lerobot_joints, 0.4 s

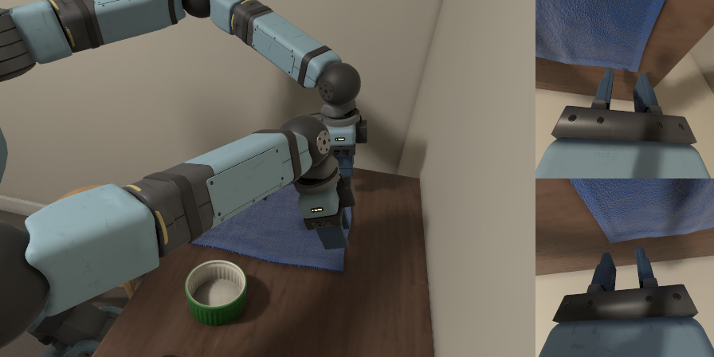R joints 88 -17 -96 47 -108 75 -115, 706 206 66, 39 2 -92, -4 100 0, 33. L joints 103 51 -115 85 93 -67 37, 698 414 63, 18 1 -98, -5 100 0, 33. Torso joints 218. Camera 708 -281 510, -19 79 -58, 97 26 3
{"right_j1.pos": 88.3, "right_j2.pos": -16.5, "right_j3.pos": -95.7, "right_j4.pos": 47.5, "right_j5.pos": -108.3, "right_j6.pos": 74.7, "right_j7.pos": -114.8, "right_grip.pos": 35, "left_j1.pos": 103.0, "left_j2.pos": 50.9, "left_j3.pos": -115.2, "left_j4.pos": 85.4, "left_j5.pos": 93.1, "left_j6.pos": -67.1, "left_j7.pos": 36.7, "left_grip.pos": 35, "t1.pos": 218.1}

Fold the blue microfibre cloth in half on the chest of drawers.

{"right_j1.pos": 88.1, "right_j2.pos": -17.3, "right_j3.pos": -96.3, "right_j4.pos": 45.3, "right_j5.pos": -109.1, "right_j6.pos": 73.1, "right_j7.pos": -115.8, "right_grip.pos": 35, "left_j1.pos": 102.0, "left_j2.pos": 49.8, "left_j3.pos": -114.6, "left_j4.pos": 83.0, "left_j5.pos": 93.0, "left_j6.pos": -66.5, "left_j7.pos": 35.7, "left_grip.pos": 35, "t1.pos": 218.1}
